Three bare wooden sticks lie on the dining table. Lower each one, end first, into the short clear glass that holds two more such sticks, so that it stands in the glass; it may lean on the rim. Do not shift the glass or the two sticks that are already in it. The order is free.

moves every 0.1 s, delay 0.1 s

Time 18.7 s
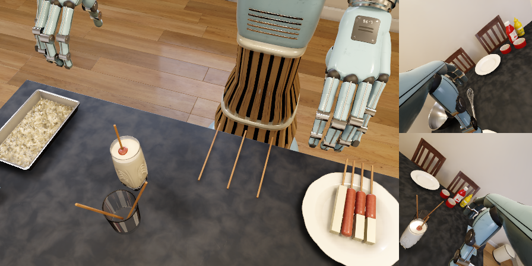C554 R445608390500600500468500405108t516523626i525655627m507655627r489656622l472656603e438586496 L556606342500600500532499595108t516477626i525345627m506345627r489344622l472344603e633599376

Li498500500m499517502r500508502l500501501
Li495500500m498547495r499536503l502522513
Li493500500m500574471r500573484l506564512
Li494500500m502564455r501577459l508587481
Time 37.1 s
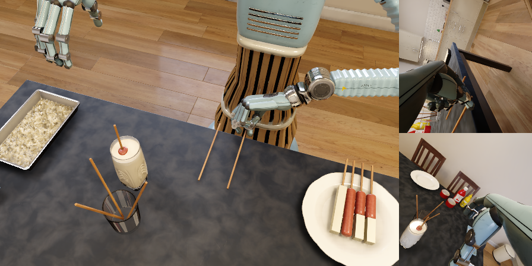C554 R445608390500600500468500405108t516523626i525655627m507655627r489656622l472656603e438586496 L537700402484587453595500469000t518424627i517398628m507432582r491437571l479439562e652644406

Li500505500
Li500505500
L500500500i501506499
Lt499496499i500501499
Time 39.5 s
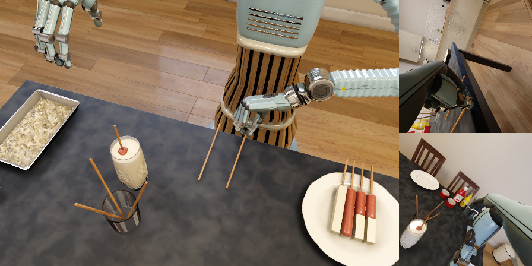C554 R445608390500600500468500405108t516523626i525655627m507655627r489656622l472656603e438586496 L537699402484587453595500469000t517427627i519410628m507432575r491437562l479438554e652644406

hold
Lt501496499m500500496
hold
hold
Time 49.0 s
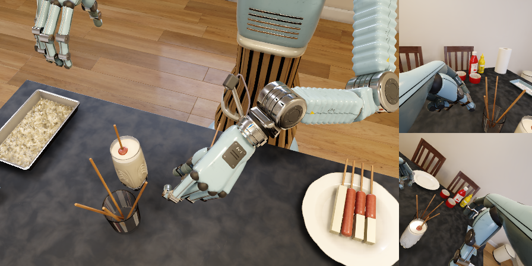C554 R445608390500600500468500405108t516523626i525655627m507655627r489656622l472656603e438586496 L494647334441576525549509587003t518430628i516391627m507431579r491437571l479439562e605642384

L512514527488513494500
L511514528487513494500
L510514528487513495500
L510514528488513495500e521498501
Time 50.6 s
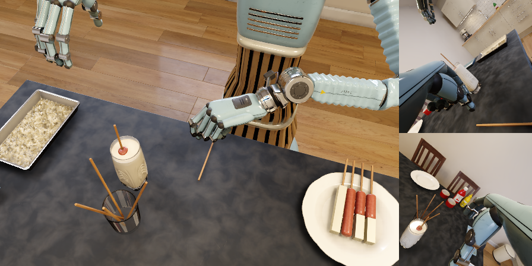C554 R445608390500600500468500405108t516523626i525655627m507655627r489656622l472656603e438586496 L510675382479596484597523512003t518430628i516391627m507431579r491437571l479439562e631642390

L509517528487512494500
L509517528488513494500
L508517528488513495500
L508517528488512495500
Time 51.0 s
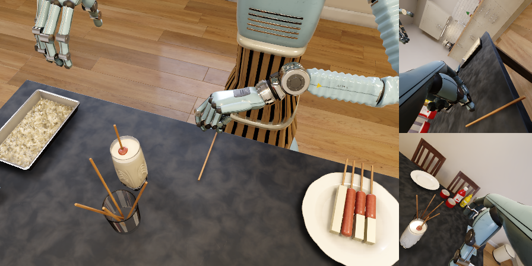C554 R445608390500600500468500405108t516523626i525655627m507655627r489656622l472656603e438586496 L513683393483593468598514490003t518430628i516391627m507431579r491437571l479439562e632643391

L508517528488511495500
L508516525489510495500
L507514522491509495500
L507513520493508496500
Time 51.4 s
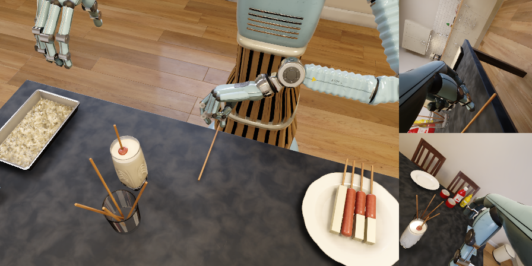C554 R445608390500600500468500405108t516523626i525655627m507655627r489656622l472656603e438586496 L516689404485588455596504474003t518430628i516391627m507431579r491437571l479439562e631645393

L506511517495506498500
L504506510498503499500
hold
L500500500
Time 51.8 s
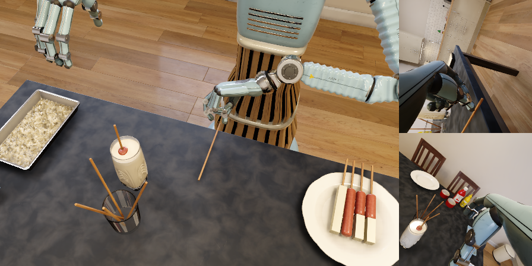C554 R445608390500600500468500405108t516523626i525655627m507655627r489656622l472656603e438586496 L518692408484586452595500468003t518430628i516391627m507431579r491437571l479439562e632647394

hold
L500501500t498498500i500505500m500500502
L500506500t498495498e499500499
L500511500
L500512500i500505500
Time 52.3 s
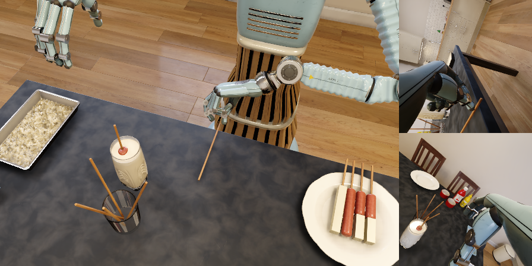C554 R445608390500600500468500405108t516523626i525655627m507655627r489656622l472656603e438586496 L518694408484587453595500468000t518428627i516394627m506431580r491437571l479439562e631647394

L501512500m501500502
L501509501t499498500
L500507501t499499500i501505500
L500504500t499504501i501505500m500500501
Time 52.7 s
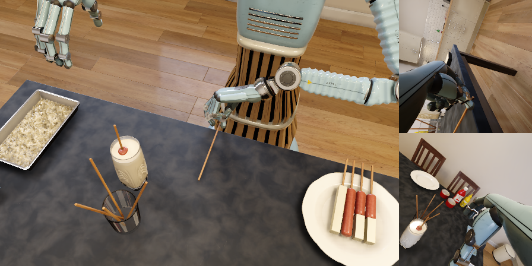C554 R445608390500600500468500405108t516523626i525655627m507655627r489656622l472656603e438586496 L518699408484587453595500468000t518427627i516396627m507431581r491437571l479439562e632649396

Lt498504501
Li500505500
Lt498502500i500505500
Li500505500m500498500
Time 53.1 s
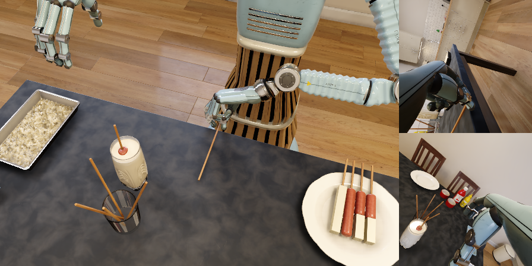C554 R445608390500600500468500405108t516523626i525655627m507655627r489656622l472656603e438586496 L518700408484587453595500468000t518428627i517401627m507433582r491437571l479439562e632649396

Li501505500
Lt499493499i500501500m499499500
Lt500491498i501501499m499500497r499500497l501500498
Lt500491499i501503500m499499501r499500500l501500501
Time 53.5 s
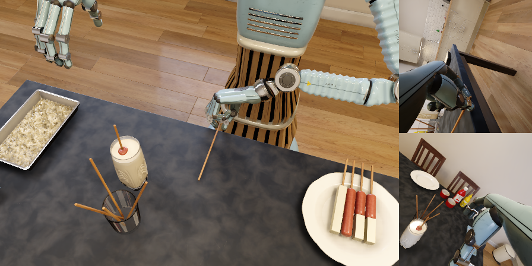C554 R445608390500600500468500405108t516523626i525655627m507655627r489656622l472656603e438586496 L518700408484587453595500468000t517428627i518403628m506431581r491437571l479439562e632649396

Ll501500501
Lt499497500
Lt499504500i500502499m500501500r500500499l501500500
Lt499503500i500503498m501501496r500500496l501500497
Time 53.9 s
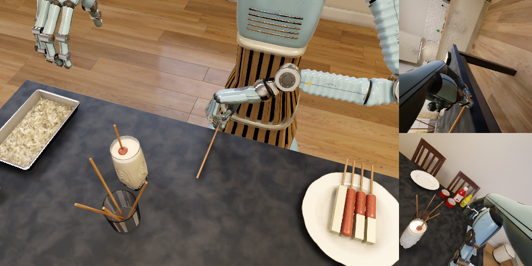C554 R445608390500600500468500405108t516523626i525655627m507655627r489656622l472656603e438586496 L518700408484587453595500468000t517424627i519405628m506430581r490437572l479439563e632649396

hold
Lt500493498i500505500m501501496r500500496l501500496
Lt499494498m501501496r500500496l501500497
Li500506500r500500496l501500497
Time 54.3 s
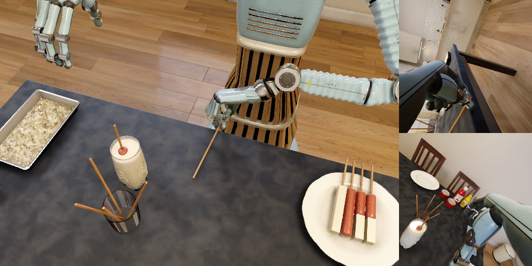C554 R445608390500600500468500405108t516523626i525655627m507655627r489656622l472656603e438586496 L518700408484587453595500468000t518425627i519407627m506430580r491437567l479439559e632649396

Lm501501496r500500496l501500497
Ll500500497
Lm501501496r499499497l500499497
hold
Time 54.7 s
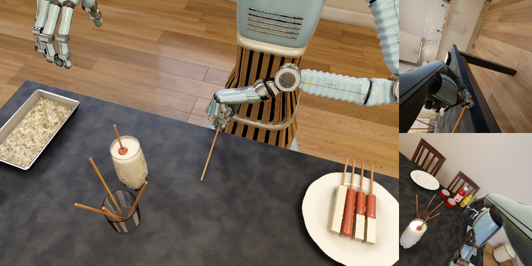C554 R445608390500600500468500405108t516523626i525655627m507655627r489656622l472656603e438586496 L518700408484587453595500468000t518425627i518408628m507432579r491438563l479439554e632649396

hold
L497491497501499501500
L494482494502497503500
L493476491505495506500
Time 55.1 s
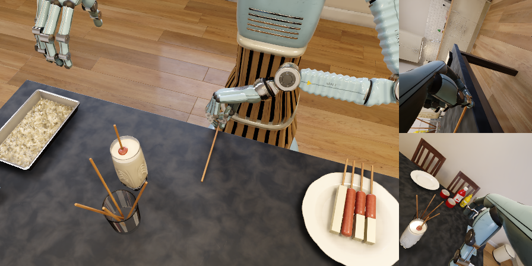C554 R445608390500600500468500405108t516523626i525655627m507655627r489656622l472656603e438586496 L517696407483587454595503470000t518425627i518408628m507432579r490437562l479438553e631648395

L492473490507494508500i501505498m501501496r500499499
L490469489509492510500
L489468489510491512500
L489468489510490513500
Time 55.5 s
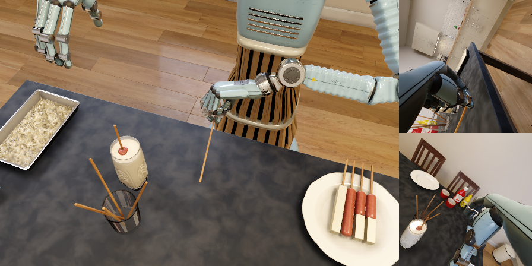C554 R445608390500600500468500405108t516523626i525655627m507655627r489656622l472656603e438586496 L512683402475589463596520483000t518425627i519409627m507432579r490437561l479438553e633649397

L488467489511490513500
L488467488511490513500
L487468488511491513500
L487468488511491513500
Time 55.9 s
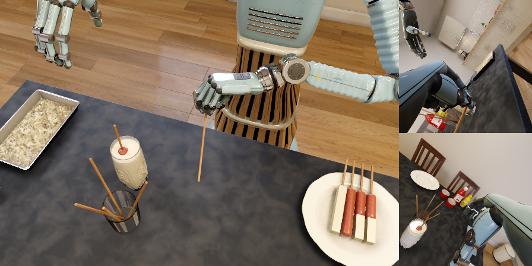C554 R445608390500600500468500405108t516523626i525655627m507655627r489656622l472656603e438586496 L506669398462588473592540502000t518425627i519409627m507432579r490437561l479438553e632655402

L487469488511490512500
L487469488512490512500
L486469487512490512500
L486470487512491512500
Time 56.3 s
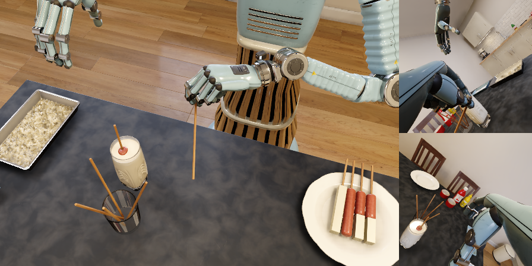C554 R445608390500600500468500405108t516523626i525655627m507655627r489656622l472656603e438586496 L500655392449584482581554523000t518425627i519409627m507432579r490437561l479438553e625662408

L486470487512491511500e473514513
L485470486512490511500e469514514
L485470485512490511500
L484471485513490511500
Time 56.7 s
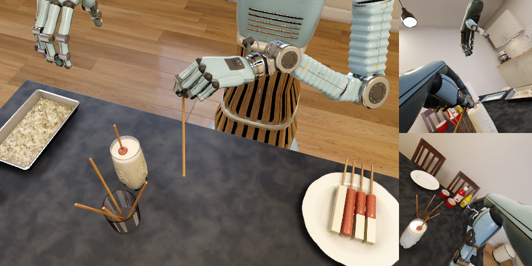C554 R445608390500600500468500405108t516523626i525655627m507655627r489656622l472656603e438586496 L493641386437577489567560544000t518425627i519409627m507432579r490437561l479438553e611668413

L484472484513490510500e462506511
L484473483513490510500e466499501
L483474481513490510500e468494495
L483475481513489510500e468491492
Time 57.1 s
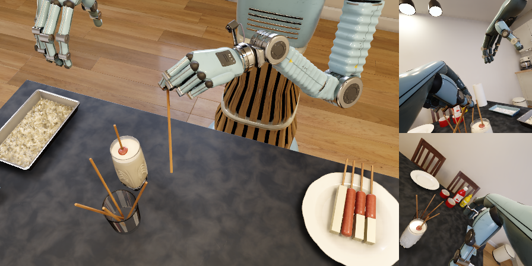C554 R445608390500600500468500405108t516523626i525655627m507655627r489656622l472656603e438586496 L485629378427568494549558565000t518425627i519409627m507432579r490437561l479438553e596668414

L482476480513489509500e468488490
L482479477513489509500e469486489
L482482475513489509500e471484488
L481485473513489509500e472482488
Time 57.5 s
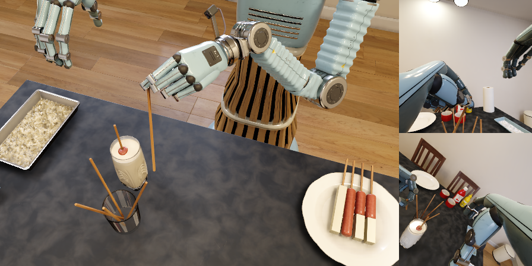C554 R445608390500600500468500405108t516523626i525655627m507655627r489656622l472656603e438586496 L477620368419558495530549582000t518425627i519409627m507432579r490437561l479438553e583662408

L481489471513489508500e474480487
L482497471513489508500e478481488
L483504470513489508500e482482490
L486509473512489507500e485485493
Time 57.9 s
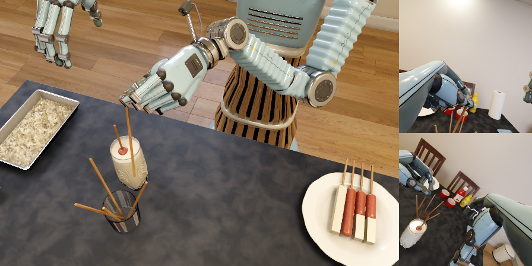C554 R445608390500600500468500405108t516523626i525655627m507655627r489656622l472656603e438586496 L469617355413549492510533594000t518425627i519409627m507432579r490437561l479438553e573654403

L489513478510490506500e489489495
L492516483507493504500e494492495
L494515487505495503500e498494494
L498510493e499496496
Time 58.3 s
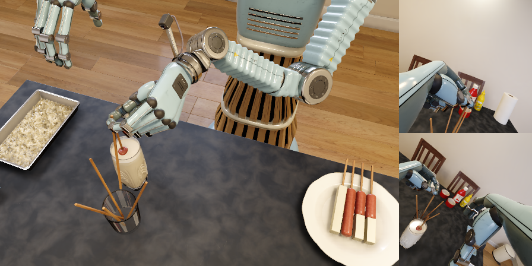C554 R445608390500600500468500405108t516523626i525655627m507655627r489656622l472656603e438586496 L465623346411543488497522598000t518425627i519409627m507432579r490437561l479438553e570650401

L500503498e500499498
L500500500500500500500e500499499
hold
hold
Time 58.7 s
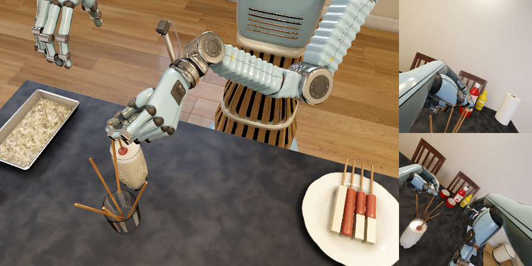C554 R445608390500600500468500405108t516523626i525655627m507655627r489656622l472656603e438586496 L465624346410543487496521598000t518425627i519409627m507432579r490437561l479438553e570649400

L501508500e504499497
L501517499501499499500e507498493
L501523498502499499500e509497490
L501526498502499499500e509500493
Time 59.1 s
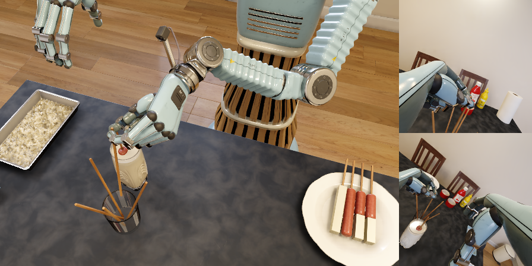C554 R445608390500600500468500405108t516523626i525655627m507655627r489656622l472656603e438586496 L465631345411544487495520598000t518425627i519409627m507432579r490437561l479438553e573648398

L501527498e507504500
L501525500e505508505
L501523500e504508506
L500520500
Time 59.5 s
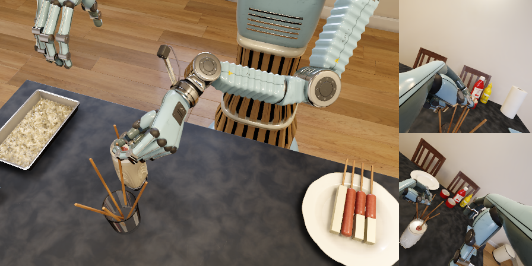C554 R445608390500600500468500405108t516523626i525655627m507655627r489656622l472656603e438586496 L465642345411544487495519598000t518425627i519409627m507432579r490437561l479438553e575651399

L500518500
L501515501
L501512500
L500510500
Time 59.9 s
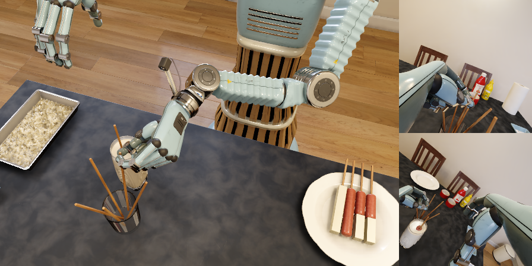C554 R445608390500600500468500405108t516523626i525655627m507655627r489656622l472656603e438586496 L465649345411544487495519598000t518425627i519409627m507432579r490437561l479438553e576654401

L500507500
L500505501
hold
L501500500
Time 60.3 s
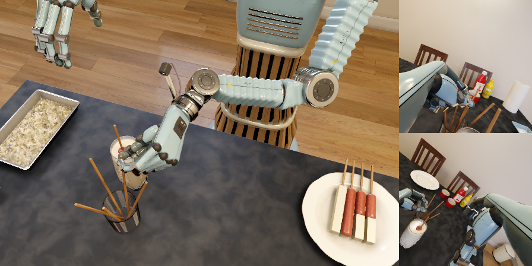C554 R445608390500600500468500405108t516523626i525655627m507655627r489656622l472656603e438586496 L465651345411544487495519598000t518425627i519409627m507432579r490437561l479438553e576654402

hold
hold
Lt498497499i500504499m500501497
Lt499499500i500501500m500500499
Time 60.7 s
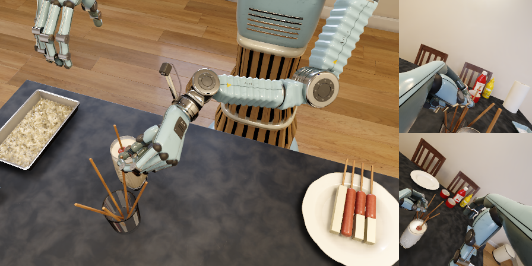C554 R445608390500600500468500405108t516523626i525655627m507655627r489656622l472656603e438586496 L465651345411544487495519598000t518425627i519409627m507432579r490437561l479438553e576654402

Lt500501500i500499500m500500499
Lt500502499i500497500m500500499
Lt499508500i499495500m500500499
Lt499508500i498482500m500499501r500500502l501501503
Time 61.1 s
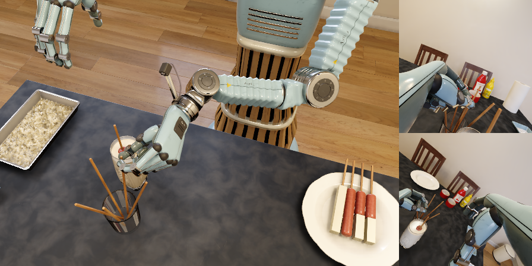C554 R445608390500600500468500405108t516523626i525655627m507655627r489656622l472656603e438586496 L465651345411544487495519598000t518428627i519406627m506432579r490437561l479438553e576654402

Lt499508500i498484500r500499505l501502504
Lt499502500i499490500m501499502r500500505l500500503
Lt499497500i499499500l500500502
Lt499495501m500500501r500500503l501500502
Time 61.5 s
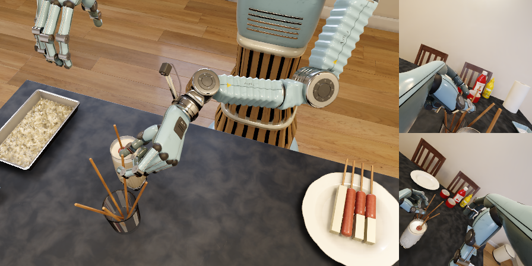C554 R445608390500600500468500405108t516523626i525655627m507655627r489656622l472656603e438586496 L465651345411544487495519598007t517435628i517391628m507431581r491437566l478439557e576654402

L501499500t499501500m500500501l501500502
L505497501t499496499r500500503l501500502
L510493503r500500503l501500502
L515490505l501500502e513503495
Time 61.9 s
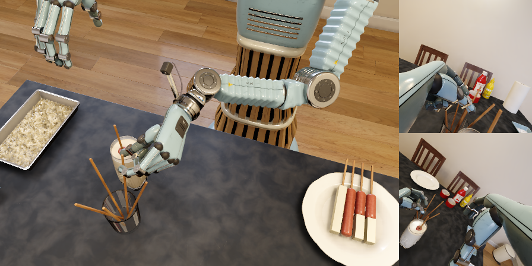C554 R445608390500600500468500405108t516523626i525655627m507655627r489656622l472656603e438586496 L467650346411544487495519598007t517434628i516391628m507429581r491437569l479439560e578655402

L520488507r500500502l501500502e517503495
L524487511l501500502e520506498
L527485516e521508500
L531484521e524508500
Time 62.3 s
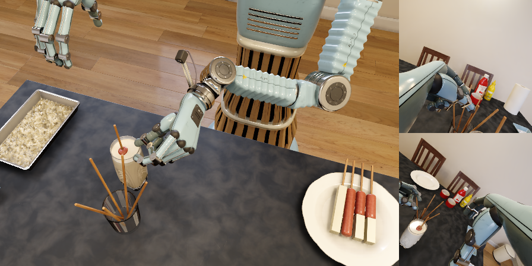C554 R445608390500600500468500405108t516523626i525655627m507655627r489656622l472656603e438586496 L477644351411544487495519598006t517433628i516391628m507429581r491437571l479439563e586657401

L533483524e525504497
L532484526e523504499
L530487526e519507503
L526489524e515507505
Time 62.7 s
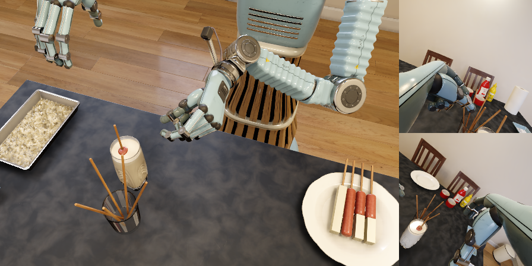C554 R445608390500600500468500405108t516523626i525655627m507655627r489656622l472656603e438586496 L491637362411544487495519598006t517433628i516391628m507429581r491437571l479439563e596660402

L522491521e512506505
L518492518e509504505
L514495513e507503504
L507497507
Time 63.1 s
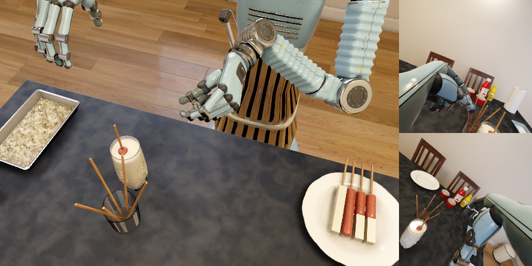C554 R445608390500600500468500405108t516523626i525655627m507655627r489656622l472656603e438586496 L499634370411544487495519598006t517433628i516391628m507429581r491437571l479439563e600662404

hold
hold
hold
hold
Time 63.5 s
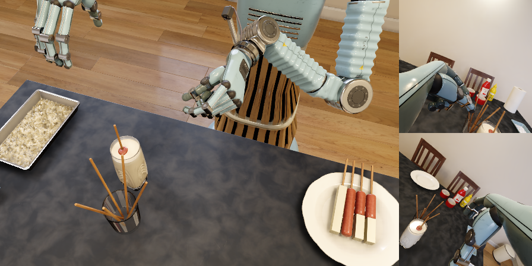C554 R445608390500600500468500405108t516523626i525655627m507655627r489656622l472656603e438586496 L499634370411544487495519598006t517433628i516391628m507429581r491437571l479439563e600662404

hold
hold
hold
hold
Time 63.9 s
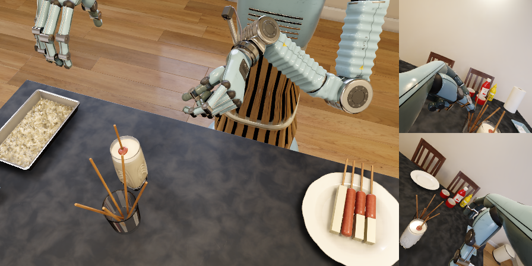C554 R445608390500600500468500405108t516523626i525655627m507655627r489656622l472656603e438586496 L499634370411544487495519598006t517433628i516391628m507429581r491437571l479439563e600662404

done
